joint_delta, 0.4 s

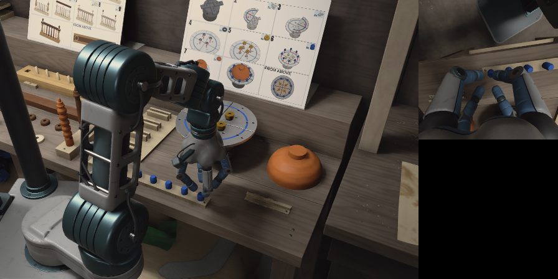R joints 30 -93 8 121 0 51 -42, 349 201 65, 0 0 -100, -25 97 0, 31, tips 0 -25 157, 25 0 158, 0 25 158, -25 0 157. Torso joints 572. Base. Camera 424 -576 786, -6 80 -60, 100 8 0

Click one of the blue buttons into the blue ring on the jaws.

R541445556502500443432499t500500500i500500500m500500500r500500500 B500500500
